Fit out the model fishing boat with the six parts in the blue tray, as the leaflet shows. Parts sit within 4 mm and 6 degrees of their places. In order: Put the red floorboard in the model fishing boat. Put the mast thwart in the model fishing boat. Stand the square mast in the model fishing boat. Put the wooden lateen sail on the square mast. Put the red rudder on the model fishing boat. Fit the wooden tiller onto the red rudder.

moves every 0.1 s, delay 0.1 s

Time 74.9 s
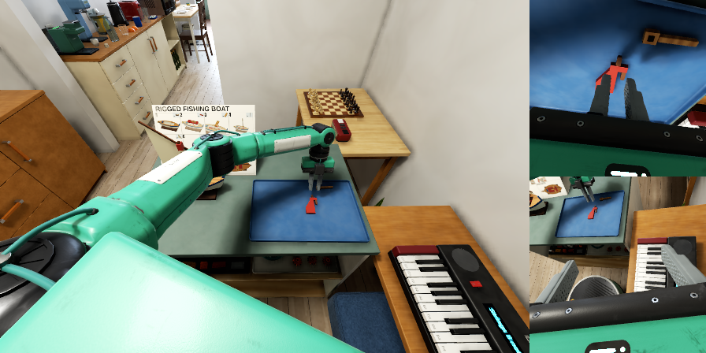C548 R630563264472566570596517522110e636598167 L550658377500595468600499497019e468590353 E523548

hold
hold
hold
hold
hold
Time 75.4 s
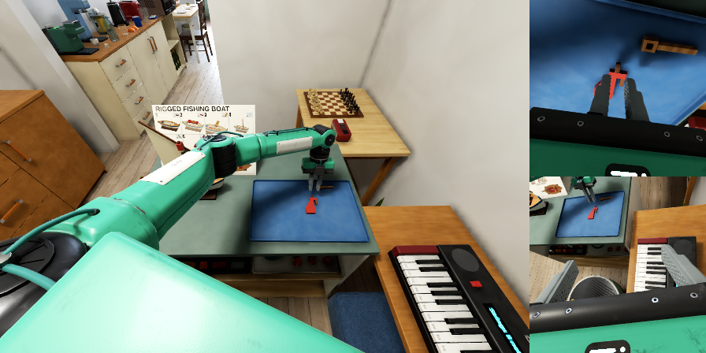C548 R630563264472566570596517522110e636598167 L550659377499595469600500496019e469590353 E523548

hold
L498499499
hold
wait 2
L499506498
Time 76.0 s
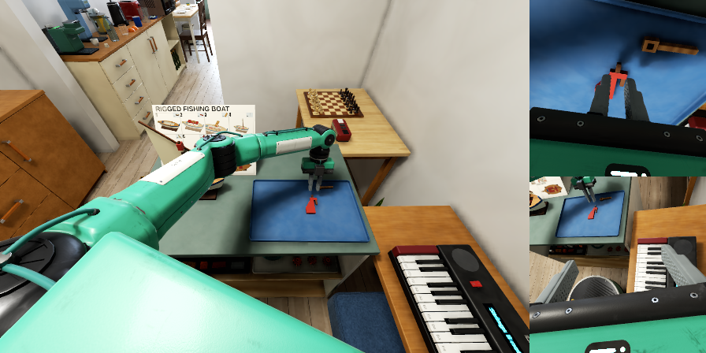C548 R630563264472566570596517522110e636598167 L550659377499595469600500496019e468590353 E523548

L499513497e504504497
L498517497e505506496
L498516499e506506496
L498514499
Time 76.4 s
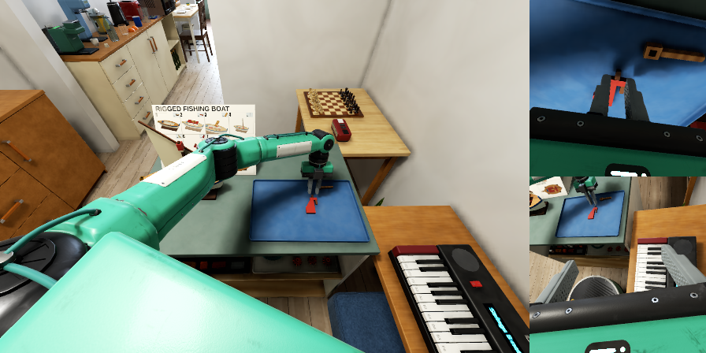C548 R631562264472566570596517522110e636598167 L550665376499595469600500496019e469592352 E523548

L499511499
hold
L499501500
hold
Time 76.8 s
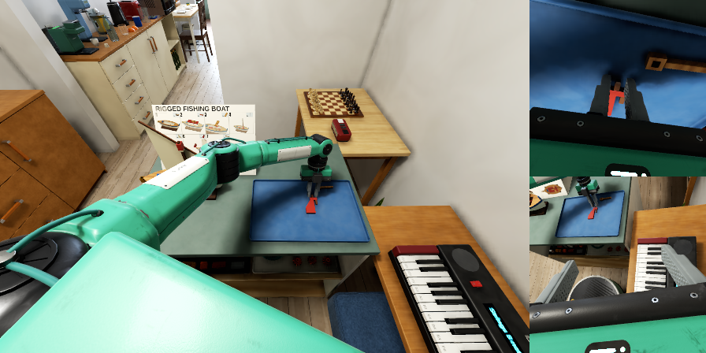C548 R630562264472566570596517522110e636598167 L550669376499595469600500496019e470594351 E523548

L499499499500500499481
hold
L499499499500500500500
hold
